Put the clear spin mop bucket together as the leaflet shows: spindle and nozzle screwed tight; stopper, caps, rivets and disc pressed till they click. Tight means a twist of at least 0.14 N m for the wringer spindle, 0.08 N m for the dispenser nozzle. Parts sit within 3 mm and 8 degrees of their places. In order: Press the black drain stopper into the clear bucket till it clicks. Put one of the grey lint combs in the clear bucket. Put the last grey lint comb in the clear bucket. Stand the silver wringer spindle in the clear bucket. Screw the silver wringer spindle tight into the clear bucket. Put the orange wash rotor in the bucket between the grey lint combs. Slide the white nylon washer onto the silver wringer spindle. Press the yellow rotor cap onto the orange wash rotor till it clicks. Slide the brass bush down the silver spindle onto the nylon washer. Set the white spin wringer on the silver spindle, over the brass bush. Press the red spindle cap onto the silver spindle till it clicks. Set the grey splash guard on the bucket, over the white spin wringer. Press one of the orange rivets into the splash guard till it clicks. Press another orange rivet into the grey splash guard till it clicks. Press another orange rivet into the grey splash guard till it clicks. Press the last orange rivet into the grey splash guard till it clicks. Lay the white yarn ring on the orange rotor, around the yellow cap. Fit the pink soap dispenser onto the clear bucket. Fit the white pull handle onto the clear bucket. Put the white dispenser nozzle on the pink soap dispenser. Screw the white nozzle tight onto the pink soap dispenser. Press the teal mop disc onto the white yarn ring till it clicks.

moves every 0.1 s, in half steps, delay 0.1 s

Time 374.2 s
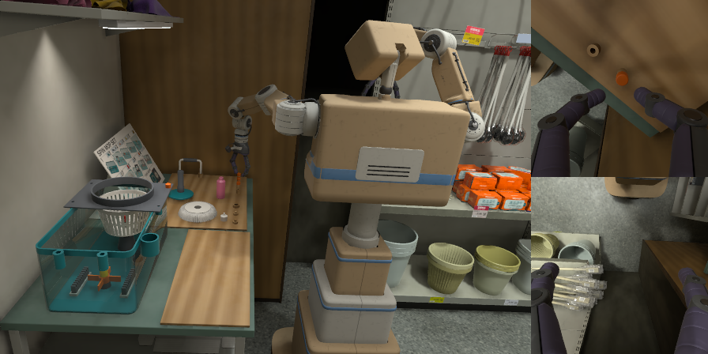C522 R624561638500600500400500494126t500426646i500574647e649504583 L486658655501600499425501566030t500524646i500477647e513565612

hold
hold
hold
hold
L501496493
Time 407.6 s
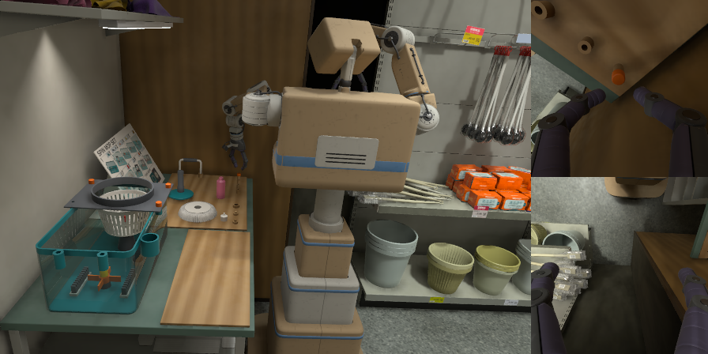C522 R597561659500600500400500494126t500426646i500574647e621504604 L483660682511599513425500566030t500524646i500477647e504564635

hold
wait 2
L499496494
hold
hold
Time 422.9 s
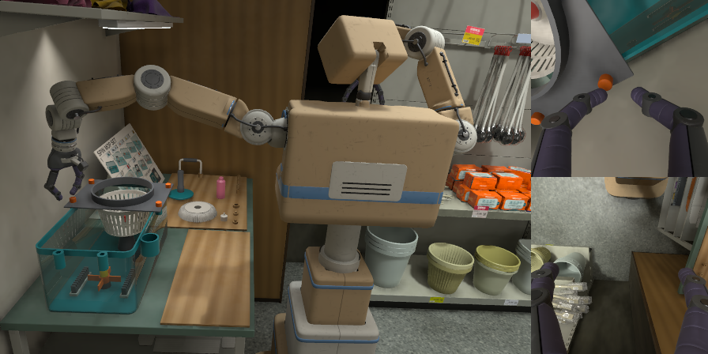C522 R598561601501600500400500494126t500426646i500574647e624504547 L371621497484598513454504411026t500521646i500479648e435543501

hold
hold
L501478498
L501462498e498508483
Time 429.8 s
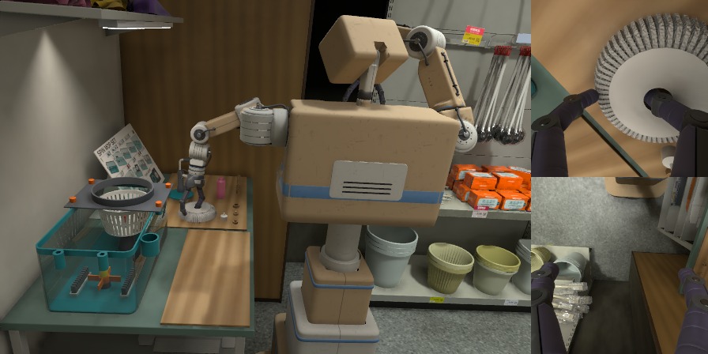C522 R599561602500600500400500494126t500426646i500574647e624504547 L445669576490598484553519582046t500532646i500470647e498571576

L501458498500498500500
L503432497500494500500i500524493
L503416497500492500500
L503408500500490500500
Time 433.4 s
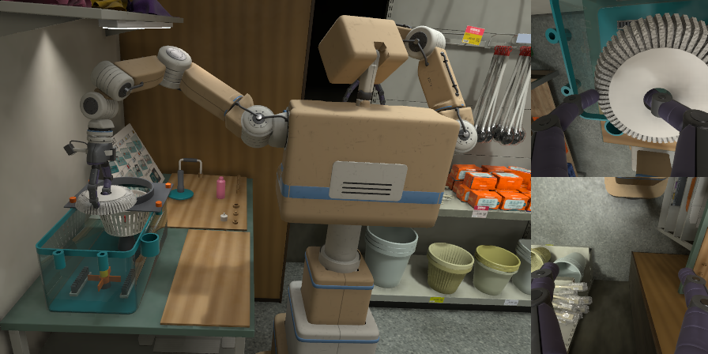C522 R599561601500600500400500494126t500426646i500574647e624504548 L408612467501598482495518598045t500532646i500470646e443532523

L503576458499490502500
L503582477499490502500
L503588490499490502500
L503588497499490502500
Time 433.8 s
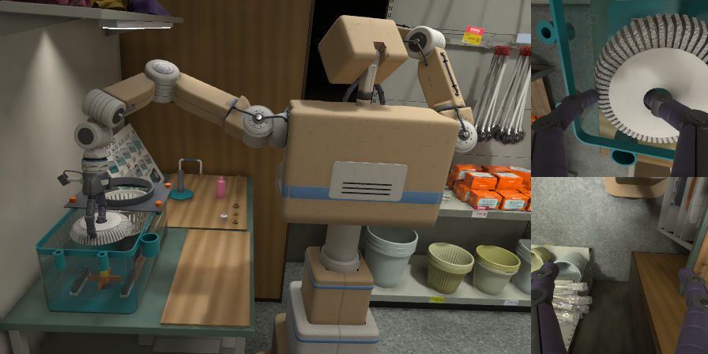C522 R599561601500600500400500494126t500426646i500574647e624504548 L408629459502598481487519597045t500532646i500470646e437540515

L501584498500490500500
L501576498502492501500
L500564500500494503500
L502542501
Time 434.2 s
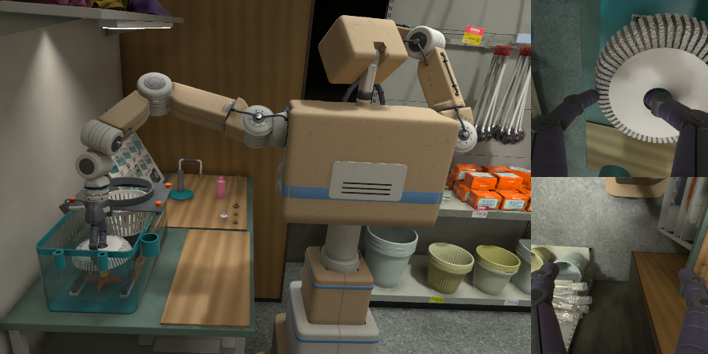C522 R599561601500600500400500494126t500426646i500574647e624504548 L408647459504598482481518596045t500532646i500470646e434549511

L503516500
hold
hold
hold
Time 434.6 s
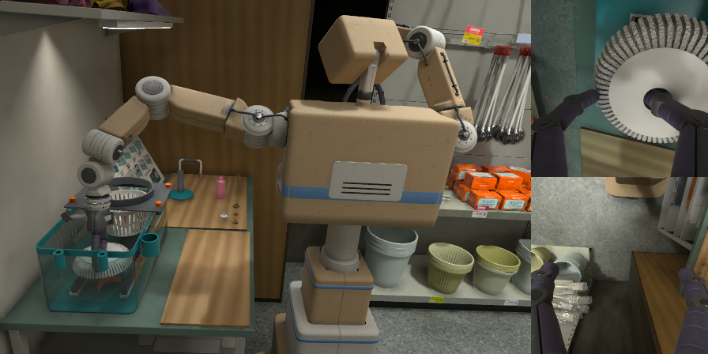C522 R599561602500600500400500494126t500426646i500574647e624504548 L408651459503598481480519596045t500532646i500470646e434551510

L501498498
L500502500
L500506500501500498500
L500508500
L500510500
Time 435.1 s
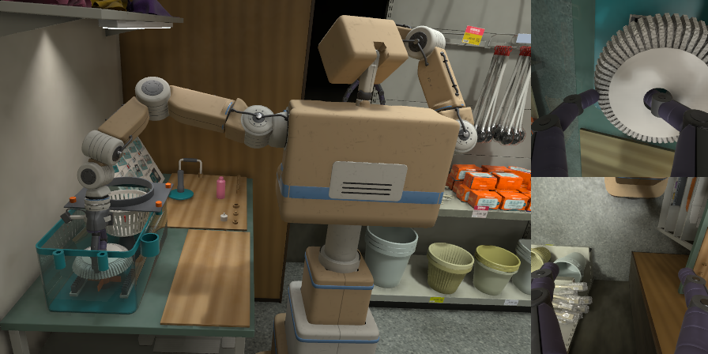C522 R599561601500600500400500494126t500426646i500574647e624504548 L408652460503598481480519596045t500532646i500470646e433552510

L502508501
L503506500
L501508498
L501510498
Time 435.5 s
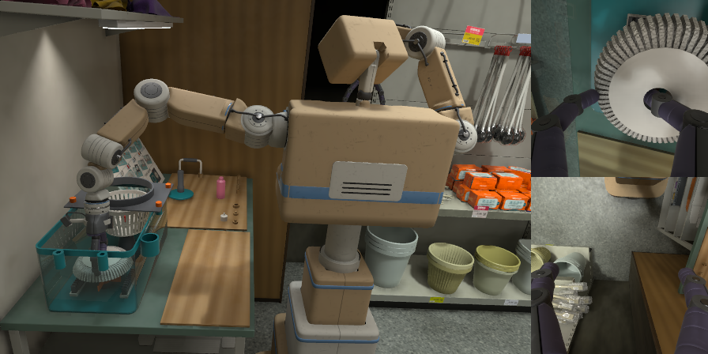C522 R599561601500600500400500494126t500426646i500574647e624504548 L408655460504598482480519596045t500532646i500470646e433553509

L503508497
L503506497
L503508500
L503508500
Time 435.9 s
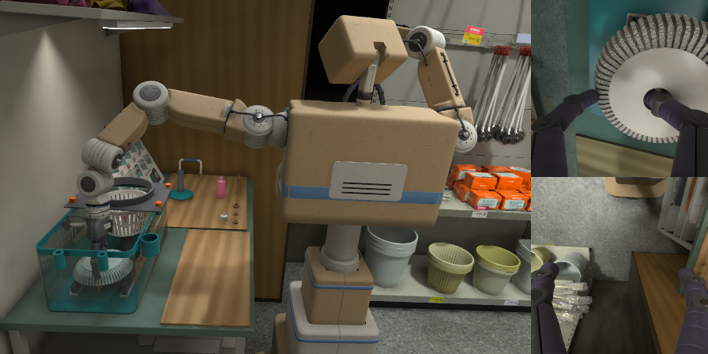C522 R599561601500600500400500494126t500426646i500574647e624504548 L408658460504598482480519596045t500532646i500470646e433555508

L501496498
hold
hold
L504496498
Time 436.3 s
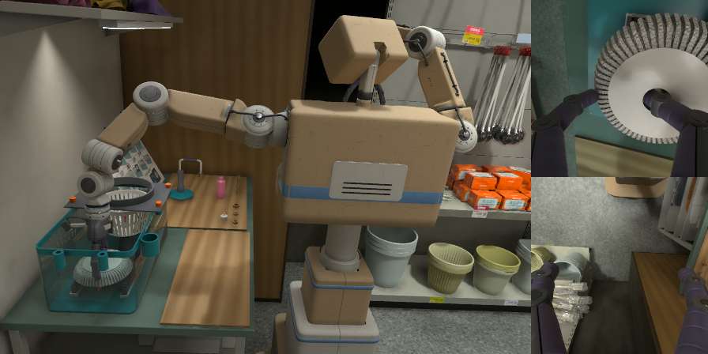C522 R599561601500600500400500494126t500426646i500574647e624504548 L408658460504598482480518596045t500531645i500470647e433555508

hold
hold
Lt500486497i500523493
Lt500494499i500511498
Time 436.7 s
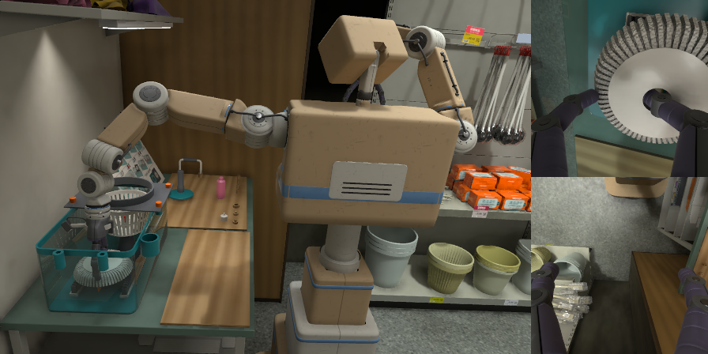C522 R599561601500600500400500494126t500426646i500574647e624504548 L408658460504598482480519596045t500531645i500470647e433555508

Lt500501500i500499500
Lt500502500i500497500
Lt500503500i500496500
Li500496500
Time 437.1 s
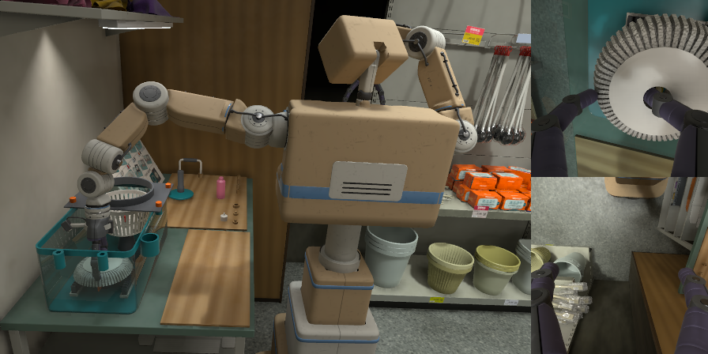C522 R599561601500600500400500494126t500426646i500574647e624504548 L408658460504598482480519596048t500533646i500468647e433555508

hold
hold
Lt500501500
L501478498
L501448498t500502500
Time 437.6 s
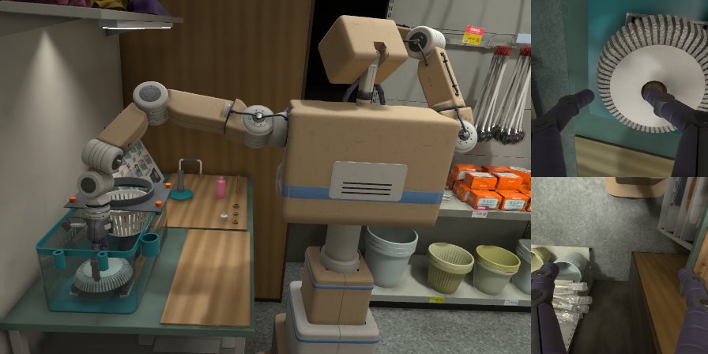C522 R599561601500600500400500494126t500426646i500574647e624504548 L408658460504598482480519596054t500535646i500464647e433555508

L501420498t500501500
L504406498
L504410498
L503424497
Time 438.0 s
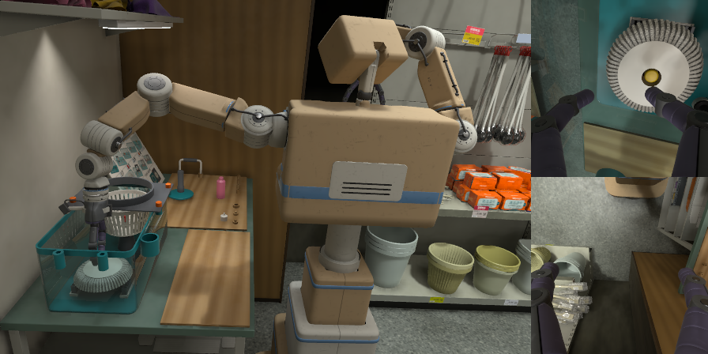C522 R599561601500600500400500494126t500426646i500574647e624504548 L408646460503598482480519596055t500536646i500464647e434548512

L501450498
hold
L501494498
hold
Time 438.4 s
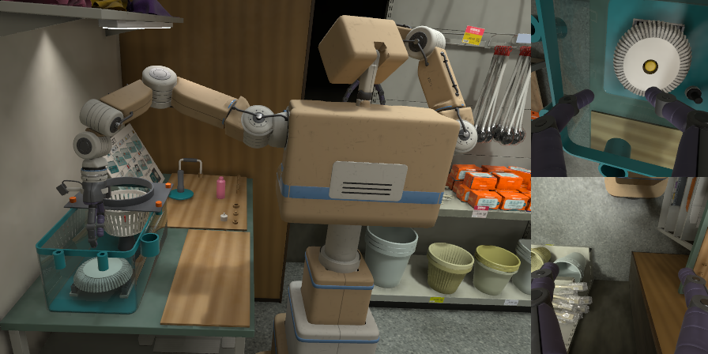C522 R599561601500600500400500494126t500426646i500574647e624504548 L408633460503598482480519596055t500536646i500464647e436544514

Lt500498500i500502500
L503476503500506500500t500497500i500505499
L504446511500512503500t500499500i500501500
L509428533502520504500i500501500
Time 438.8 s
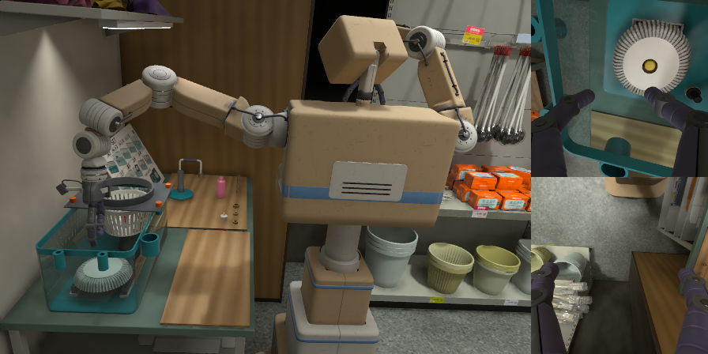C522 R599561601500600500400500494126t500426646i500574647e624504548 L408632460503598482482519597052t500535646i500466647e436544515

L513426563503526505500i500499500
L517440586503528505500e543456574
L517456599503530505500
L517472605505530504500
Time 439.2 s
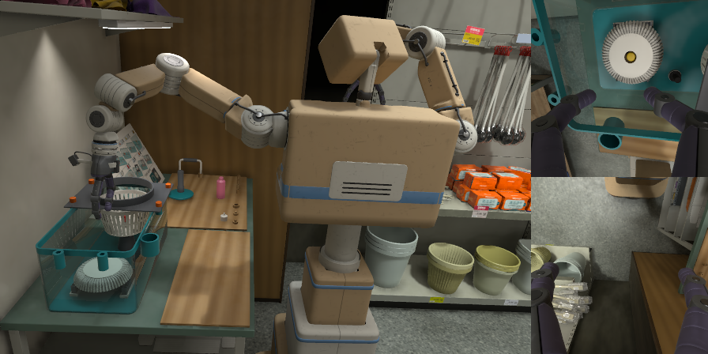C522 R599561602500600500400500494126t500426646i500574647e624504548 L409618473496598483498517599052t500535646i500466646e443535527

L518482608505530504500
L519490609505530504500
L519494609506528505500
L521498610507530504500
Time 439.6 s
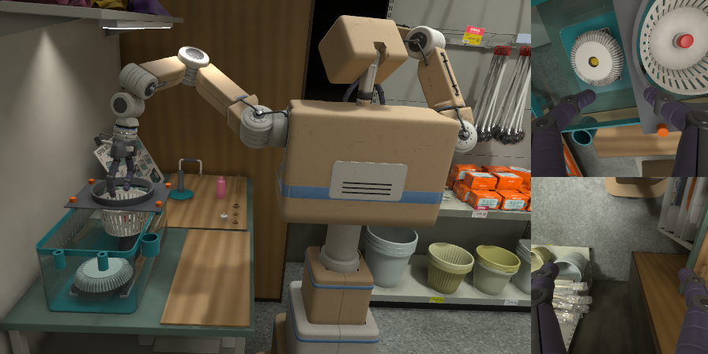C522 R599561602500600500400500494126t500426646i500574647e624504547 L412614496489598487519515597052t500535646i500466646e454532544

L523500607507530504500
L526502604506530505500
L529504607506530505500
L531506603507528504500
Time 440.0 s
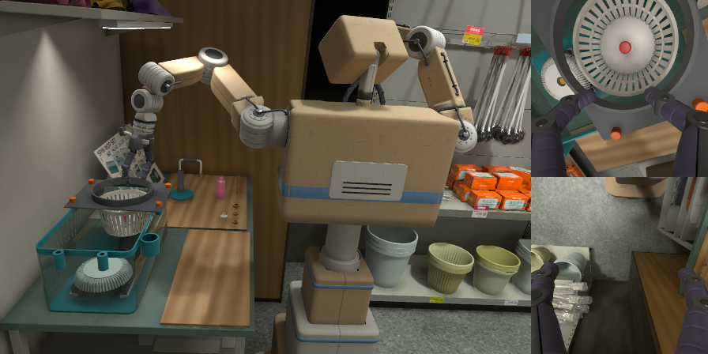C522 R599561601500600500400500494126t500426646i500574647e624504547 L416614519483598494539513591052t500535646i500466646e467532557

L533510605509530502500e562506535
L537512600507530504500e561506530
L541514598507530504500
L545516599509530502500
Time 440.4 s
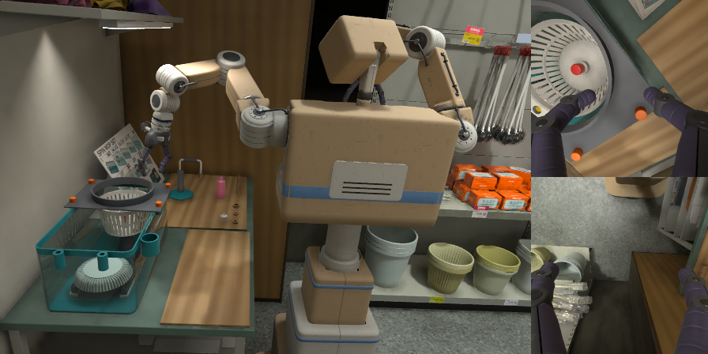C522 R599561602500600500400500494126t500426646i500574647e624504547 L422617542480598502558510581052t500535646i500466646e481534566

L548520599509530502500
L551522596509530502500
L553524593507530501500
L556526590507530501500
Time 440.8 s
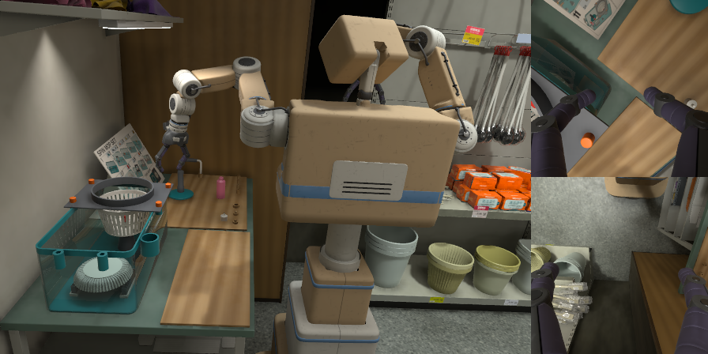C522 R599561602500600500400500494126t500426646i500574647e624504547 L431622564480597511574507567052t500535646i500466646e494538571

L557528588509530502500
L557528588510530500500
L557528588508530499500e537518505
L557530588508530499500e533520504
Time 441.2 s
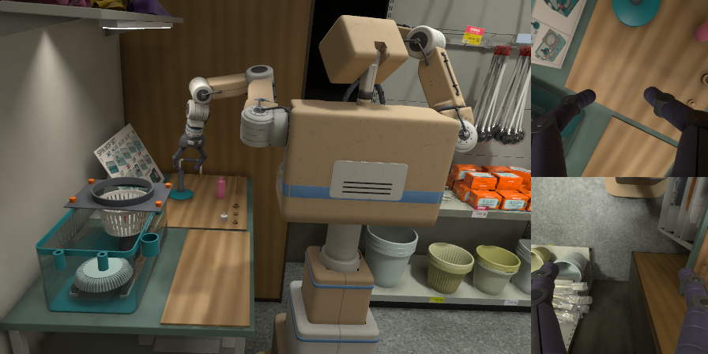C522 R599561602500600500400500494126t500426646i500574647e624504547 L443628584483596520587505550052t500535646i500466646e505544574

L557528588508530499500
L557528588508530499500
L557528588508528499500
L555528587510528498500
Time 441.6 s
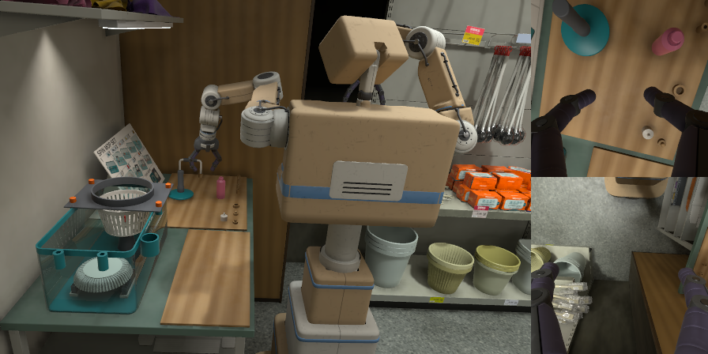C522 R599561602500600500400500494126t500426646i500574647e624504547 L455635603489595528595503530052t500535646i500466646e511549575

L555528587510530498500
L544528570508524499500
L533530551506518499500
L518520525
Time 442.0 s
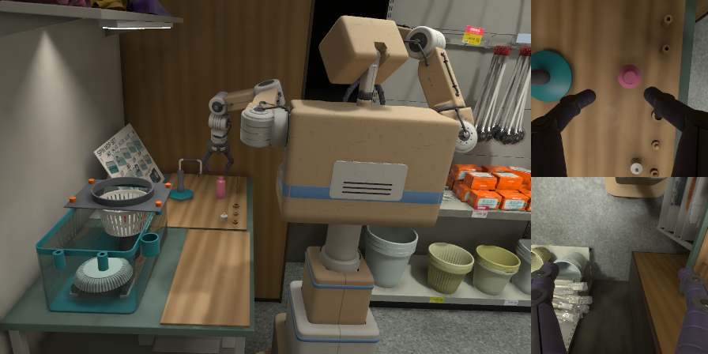C522 R599561602500600500400500494126t500426646i500574647e624504547 L466642622497594534599500510052t500535646i500466646e512555576

L506506508503504500500
hold
L500496497
hold
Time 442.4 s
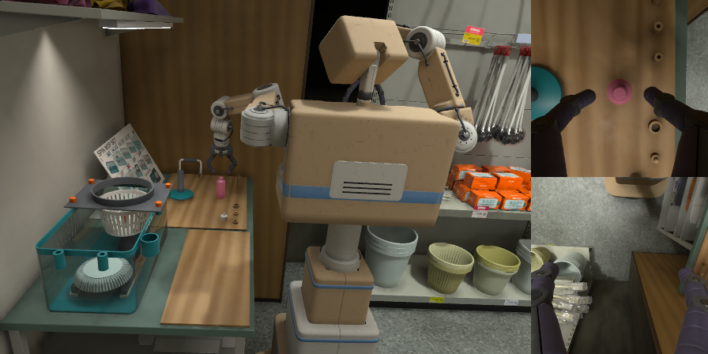C522 R599561601500600500400500494126t500426646i500574647e624504547 L468646626499594535600499505052t500535646i500466646e512558576

L500512497
L501534496502498501500
L501550496
L501552496e490532502
